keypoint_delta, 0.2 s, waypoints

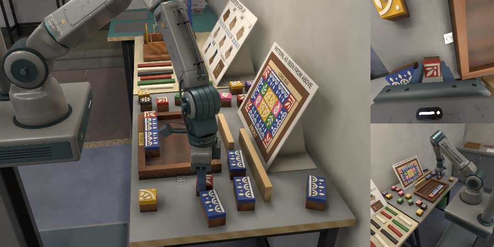R 26 603 721, 0 100 0, 8 0 100, 40. Base. Camera 640, -1 52 86, 100 3 0

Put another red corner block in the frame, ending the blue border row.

R496483502503500511497500491 B500500500
